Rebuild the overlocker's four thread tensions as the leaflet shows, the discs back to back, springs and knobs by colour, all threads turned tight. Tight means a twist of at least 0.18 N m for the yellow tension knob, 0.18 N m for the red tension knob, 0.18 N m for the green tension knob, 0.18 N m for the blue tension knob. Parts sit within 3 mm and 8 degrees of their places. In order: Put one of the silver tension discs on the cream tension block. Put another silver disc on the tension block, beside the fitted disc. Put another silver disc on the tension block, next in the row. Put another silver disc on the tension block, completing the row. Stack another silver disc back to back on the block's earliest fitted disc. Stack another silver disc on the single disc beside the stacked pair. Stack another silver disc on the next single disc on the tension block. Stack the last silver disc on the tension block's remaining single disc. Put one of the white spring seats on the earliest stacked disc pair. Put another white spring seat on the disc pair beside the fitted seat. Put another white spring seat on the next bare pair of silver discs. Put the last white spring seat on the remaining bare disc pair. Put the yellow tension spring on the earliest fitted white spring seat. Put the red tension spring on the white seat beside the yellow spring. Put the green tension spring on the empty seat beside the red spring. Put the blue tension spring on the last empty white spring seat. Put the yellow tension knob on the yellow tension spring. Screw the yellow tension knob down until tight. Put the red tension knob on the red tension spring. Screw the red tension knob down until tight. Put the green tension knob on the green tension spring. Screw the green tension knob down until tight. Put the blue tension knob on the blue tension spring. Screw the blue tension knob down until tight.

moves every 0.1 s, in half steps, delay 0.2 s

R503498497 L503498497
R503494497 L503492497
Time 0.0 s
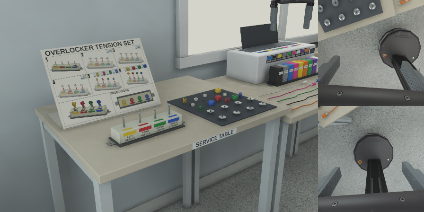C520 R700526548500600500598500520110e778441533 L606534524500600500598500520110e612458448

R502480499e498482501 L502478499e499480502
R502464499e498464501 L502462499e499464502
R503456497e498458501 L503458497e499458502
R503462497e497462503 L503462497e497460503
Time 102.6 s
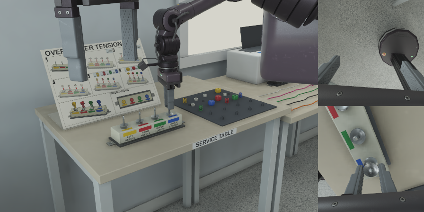C520 R504596513500600500472500596026e565498542 L480524358500600500544500590110e543448316

R502500499
R502506499
R502510501
R502510501
R502510499
R504510499
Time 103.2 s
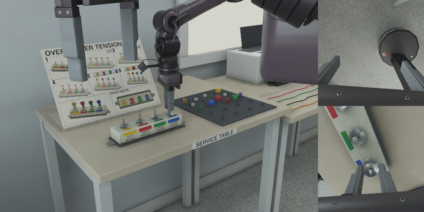C520 R504597513500600500472500596026e565498542 L480524358500600500544500590110e543448316

R502510501
R502510501
R502510499
R502508499
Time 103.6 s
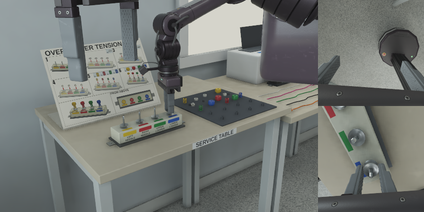C520 R504600513500600500472500596026e565499542 L480524358500600500544500590110e543448316

hold
hold
R502498501500500500510
R502498501500500500508e493492498
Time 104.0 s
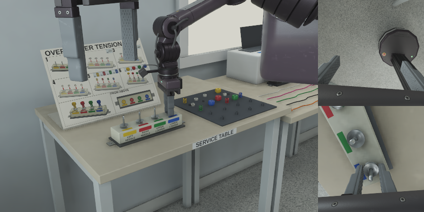C520 R504602513500600500472500596026e564500542 L480524358500600500544500590110e543448316

hold
hold
hold
hold
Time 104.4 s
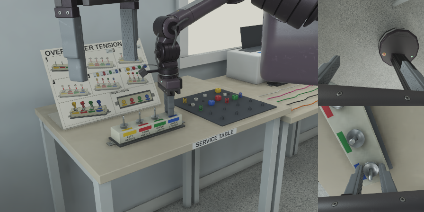C520 R504602513500600500472500596034e564499542 L480524358500600500544500590110e543448316

R504496499
R504480499
R502462501
R510448514500506500500
R520444532500512500500
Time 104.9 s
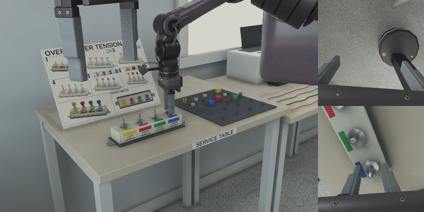C520 R504599513500600500472500596034e564498542 L480524358500600500544500590110e543448317

R534466557500514500500
R543496575500514500500
R548516584500514500500
R548522584500514500500e556504512
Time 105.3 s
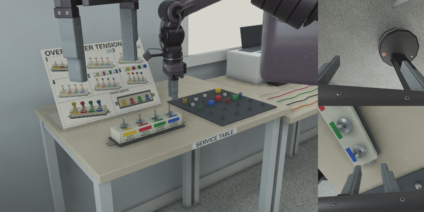C520 R509590522500600500480500598034e572495545 L480524358500600500544500590110e544448317

R549526581500514500500e551504510
R547526580502514499500e542508506
R547528580502514499500
R546530576500514500500
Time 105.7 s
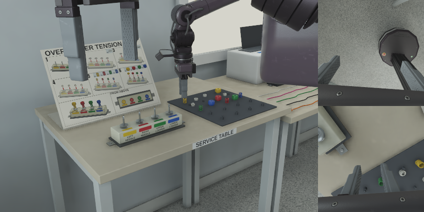C520 R519595541500600500491500600034e586496548 L480524358500600500544500590110e544449317

R538528566501514502500
R529528550502514499500
R519524530502510499500
R510520512500508500500
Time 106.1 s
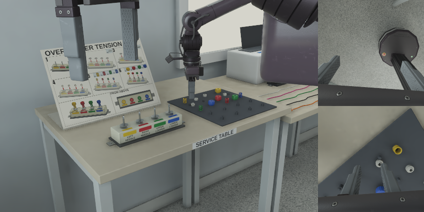C520 R528602557500600500502500600034e593499549 L480524358500600500544500590110e544448317

R503510503
hold
hold
hold
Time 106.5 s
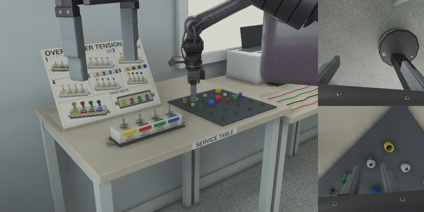C520 R530606560500600500507500600034e594500549 L480524358500600500544500590110e543448317

hold
R501498498
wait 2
R499500498500490500495
R500504500500482500500
R500514500500488500500
R502524499
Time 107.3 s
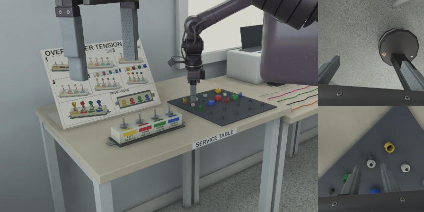C520 R530606560500600500504500600034e594500549 L480524358500600500544500590110e543448317

R501524498501498502500
R501516498
R500506500
hold
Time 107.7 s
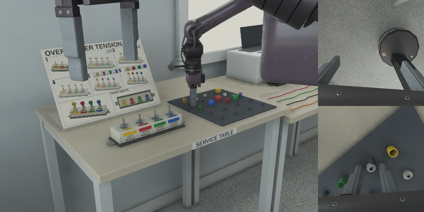C520 R530610560500600500498500600029e592502549 L480524358500600500544500590110e543448317

hold
R501498498500500500471
hold
hold
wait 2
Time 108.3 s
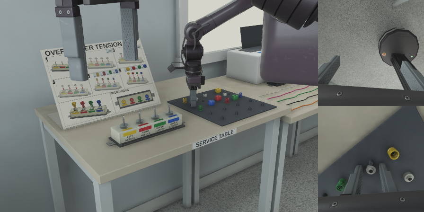C520 R530611560500600500498500600029e592502548 L480524358500600500544500590110e544448317

hold
R502494499
R502478499
R498460494e501482504
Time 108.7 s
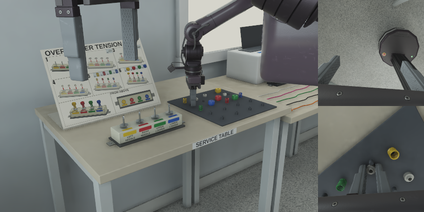C520 R530611560500600500498500600016e592502548 L480524358500600500544500590110e544448317

R482448476500498500500
R467444458500494500500
R451450440499492498500
R439458428499492498500
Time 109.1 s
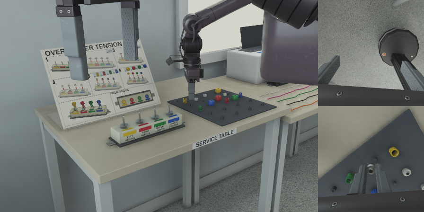C520 R527602557500600500497500600016e593499549 L480524358500600500544500590110e543448317

R436464425500494500500
R438466425500494500500e436484488
R437470423500492500500e428482482
R435476423500492500500
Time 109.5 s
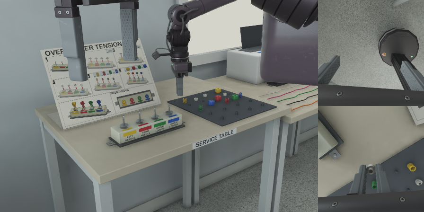C520 R513593541500600500491500600016e583497548 L480524358500600500544500590110e543448317

R435482421500494500500
R433488422500494500500
R433494422500492500500e416482456
R435496421499492502500e421482453
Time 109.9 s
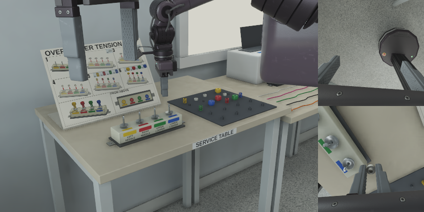C520 R498589524501600500486500599016e567494543 L480524358500600500544500590110e544449317

R433496422501494502500e424496448
R435498421500494500500e423504439
R435496423500492500500
R436496425501492502500
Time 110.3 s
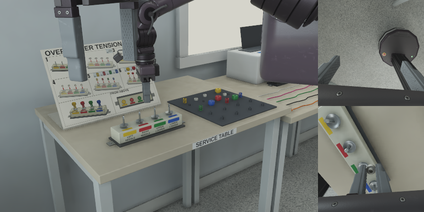C520 R483588507501600500480500598016e550492532 L480524358500600500544500590110e544448317

R445502435501492502500
R457508448498494501500
R476514468498494501500
R490514486
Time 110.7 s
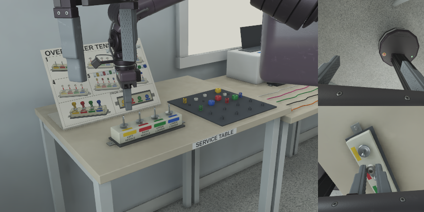C520 R469588491501600501474500597016e535494518 L480524358500600500544500590110e544448317

R498508499501498502500
R502502499
hold
hold
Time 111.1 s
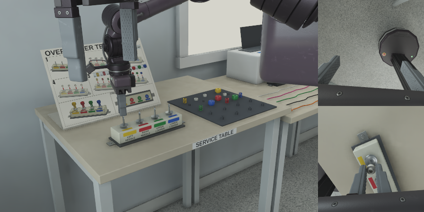C520 R466591488500600500472500596016e532496513 L480524358500600500544500590110e544448317

hold
hold
R506500505
hold
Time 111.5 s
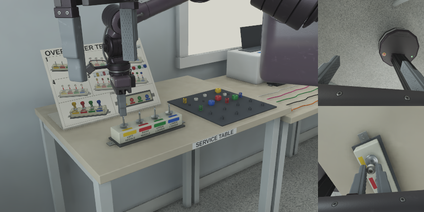C520 R466591487500600500472500596016e532496512 L480524358500600500544500590110e544448317

hold
R502498501
hold
hold
hold
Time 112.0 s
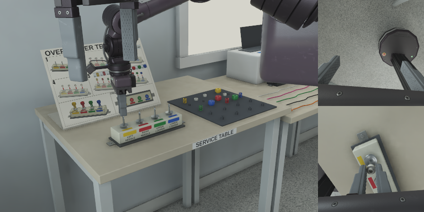C520 R467591488500600500472500596016e532496513 L480524358500600500544500590110e544448317

R504500501
R504504501
R504508501
R502510501
R502510501
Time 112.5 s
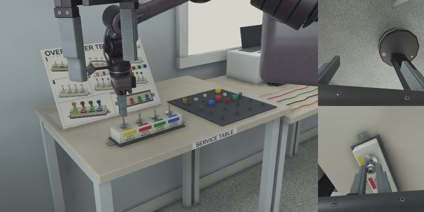C520 R467592488500600500472500596016e532496513 L480524358500600500544500590110e544448317

R502508501
R502506501
R502504501
hold
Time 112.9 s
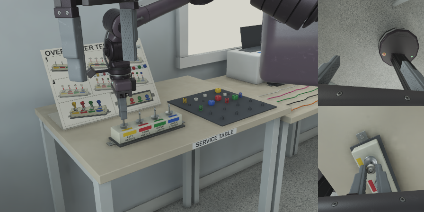C520 R467594488500600500472500596016e532498512 L480524358500600500544500590110e544448317

R504502501
hold
R502500501
R502500501
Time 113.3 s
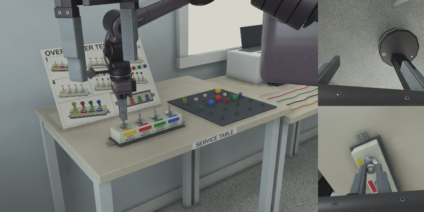C520 R467595488500600500472500596016e531498512 L480524358500600500544500590110e544448317

R502504501
R502510501
R502510501
R502510501
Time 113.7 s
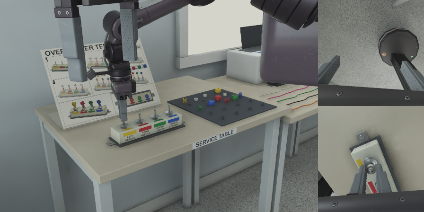C520 R467596488500600500472500596016e531499512 L480524358500600500544500590110e544448317

R504510501
R504510501
R502510501
R502508501
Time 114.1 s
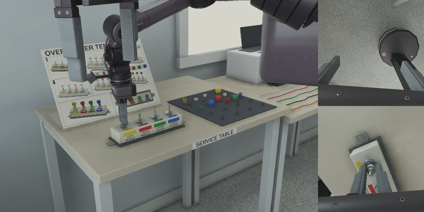C520 R467599488500600500472500596016e531500512 L480524358500600500544500590110e544448317

R504504501
hold
hold
R502498501
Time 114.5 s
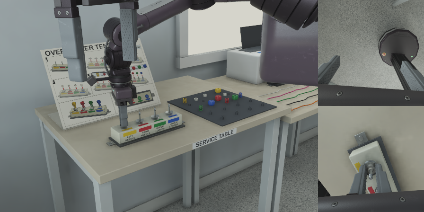C520 R467600488500600500472500596016e531501511 L480524358500600500544500590110e544448317

R502498501500500500513
hold
hold
hold
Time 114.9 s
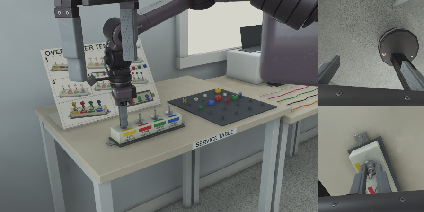C520 R467600488500600500472500596016e531501511 L480524358500600500544500590110e544448317

hold
hold
R502496501
R502478501
R506458505e502472506
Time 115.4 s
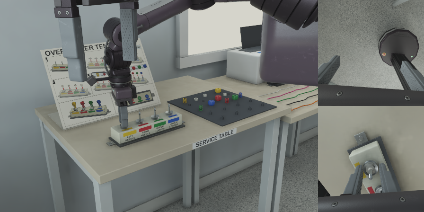C520 R467600488500600500472500596029e531501511 L480524358500600500544500590110e544448317

R521450523
R541452546
R556470569
R564490583
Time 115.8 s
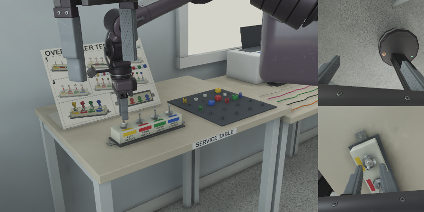C520 R468593490500600501472500596029e533496515 L480524358500600500544500590110e544448317

R568500588e565490564
R570500588e567490557
R569498586e567488549
R569500584
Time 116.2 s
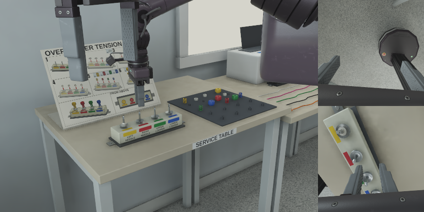C520 R481589507500600500472500596029e546493530 L480524358500600500544500590110e544448317

R568502586
R568504588
R570508588
R568512586
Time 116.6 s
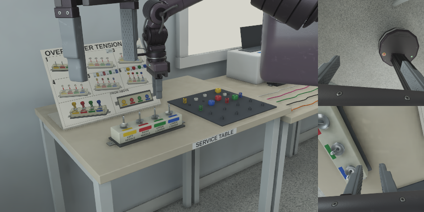C520 R496590526500600500472500596029e563491541 L480524358500600500544500590110e544448317

R567518584e560502518
R566522582e550504512
R566522582e549506510
R564524583e547512509
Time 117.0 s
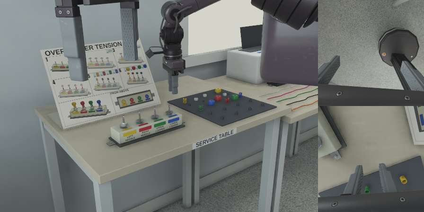C520 R511593546500600500472500596029e578492546 L480524358500600500544500590110e544449317

R564524583e544524508
R564524581
R556526569
R543524554
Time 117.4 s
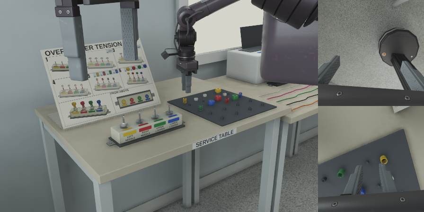C520 R525598564500600500472500596029e589495548 L480524358500600500544500590110e543448317

R526524532
R512520513
R505510503
hold
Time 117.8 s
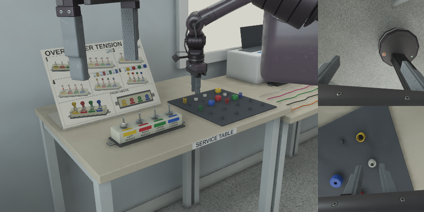C520 R534604577500600500472500596029e593498549 L480524358500600500544500590110e543448317

hold
hold
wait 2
R499498496
hold
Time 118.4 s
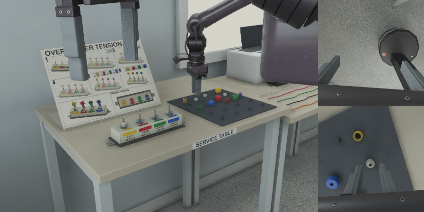C520 R535606578500600500472500596029e593499549 L480524358500600500544500590110e543448317

R501498496
hold
hold
R502514499
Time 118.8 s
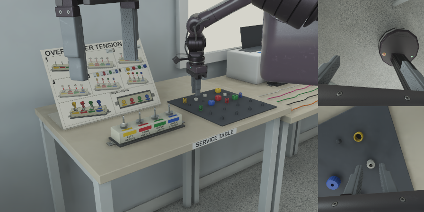C520 R535606577500600500472500596029e593499549 L480524358500600500544500590110e543448317

R502528499
R501526498
R501516498
hold
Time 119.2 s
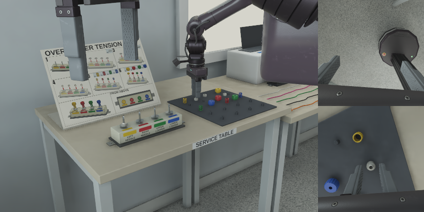C520 R535609577500600500472500596029e591500549 L480524358500600500544500590110e543448317

R502500499
hold
hold
R501498498500500500471
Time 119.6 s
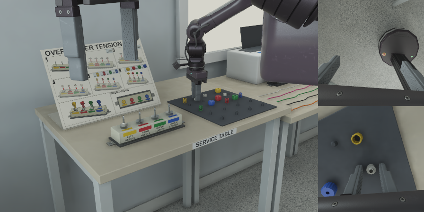C520 R535611577500600500472500596029e591501548 L480524358500600500544500590110e543448317

hold
hold
hold
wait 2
R501494498
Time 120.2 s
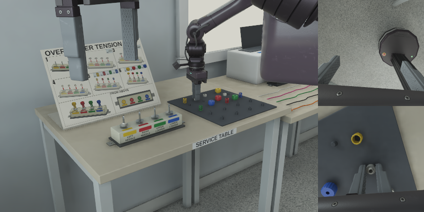C520 R535611577500600500472500596016e591501548 L480524358500600500544500590110e543448317

R501478498
R498460494
R484450474
R468448449e493476498
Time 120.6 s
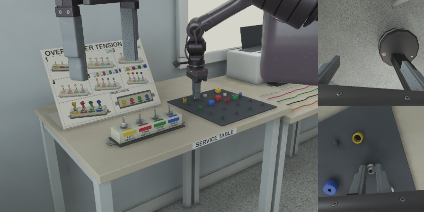C520 R535608577500600500472500596016e592500549 L480524358500600500544500590110e543448317

R454456430
R446468418
R443474413
R443474415
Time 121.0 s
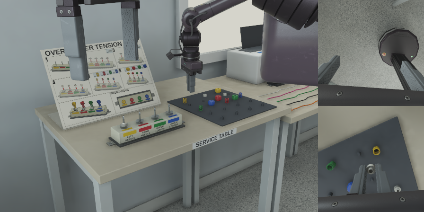C520 R526598565500600500472500596016e592496548 L480524358500600500544500590110e543449317

R443472415
R445472414e442486488
R445476412e442486486
R443480413e436490482
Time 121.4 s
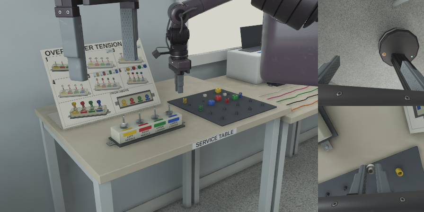C520 R513593546500600500472500596016e583495547 L480524358500600500544500590110e544448317

R441484413
R441486413
R443494413
R443496413
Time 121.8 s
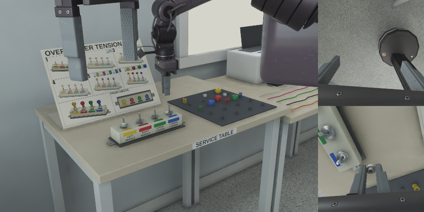C520 R500589527500600500472500596016e569492543 L480524358500600500544500590110e544449317

R443496413e426500455
R445496414e425484445
R451500427e436488448
R462506444e451502456
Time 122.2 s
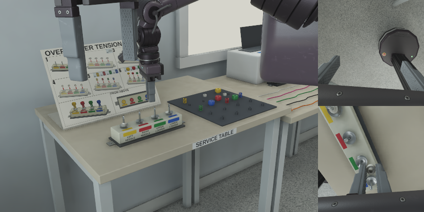C520 R487588507501600500472500596016e553493535 L480524358500600500544500590110e544448317

R479512465
R491516484
R498510494
R502502499
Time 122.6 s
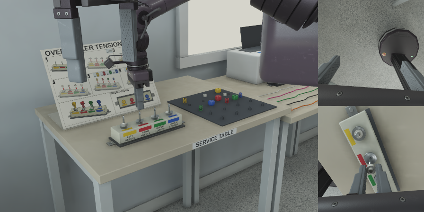C520 R479590496501600500472500596016e542492525 L480524358500600500544500590110e544449317

hold
hold
hold
hold
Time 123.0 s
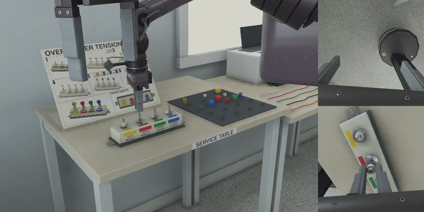C520 R479591496500600500472500596016e541493525 L480524358500600500544500590110e544448317

R504500505
hold
R505500503
R504498501
